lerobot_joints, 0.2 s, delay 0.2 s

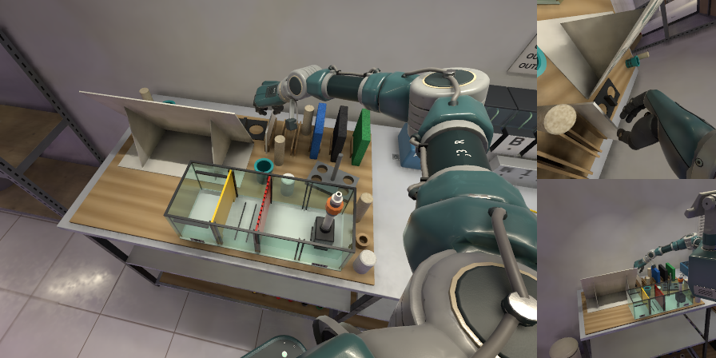R joints 76 53 -100 65 100 -22 -55, 704 -356 139, 39 -31 -87, 64 77 1, 18, tips 15 30 124, 24 63 125, 7 63 125, -10 40 66, -21 40 59. Torso joints 772. Base. Head -28 54. Camera 119 -40 703, 51 -27 -82, -47 -88 0
{"j1.pos": 76.4, "j2.pos": 52.8, "j3.pos": -99.6, "j4.pos": 64.6, "j5.pos": 100.0, "j6.pos": -21.6, "j7.pos": -54.5, "grip.pos": 19, "thumb_x.pos": 15.2, "thumb_y.pos": 30.5, "thumb_z.pos": 124.2, "index_x.pos": 23.7, "index_y.pos": 63.3, "index_z.pos": 125.3, "middle_x.pos": 6.6, "middle_y.pos": 63.4, "middle_z.pos": 125.3, "ring_x.pos": -10.1, "ring_y.pos": 40.5, "ring_z.pos": 66.1, "little_x.pos": -21.2, "little_y.pos": 39.5, "little_z.pos": 59.1, "t1.pos": 771.8, "forward.pos": 0.0, "left.pos": 0.0, "turn_left.pos": 0.0, "pan.pos": -28.1, "tilt.pos": 54.4}

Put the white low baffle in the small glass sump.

{"j1.pos": 76.8, "j2.pos": 52.3, "j3.pos": -101.4, "j4.pos": 64.0, "j5.pos": 101.9, "j6.pos": -20.2, "j7.pos": -55.6, "grip.pos": 19, "thumb_x.pos": 15.4, "thumb_y.pos": 30.4, "thumb_z.pos": 124.2, "index_x.pos": 23.7, "index_y.pos": 63.4, "index_z.pos": 125.3, "middle_x.pos": 5.8, "middle_y.pos": 63.2, "middle_z.pos": 124.7, "ring_x.pos": -10.2, "ring_y.pos": 40.5, "ring_z.pos": 66.2, "little_x.pos": -21.0, "little_y.pos": 39.5, "little_z.pos": 59.2, "t1.pos": 772.8, "forward.pos": 0.0, "left.pos": 0.0, "turn_left.pos": 0.0, "pan.pos": -28.1, "tilt.pos": 54.4}
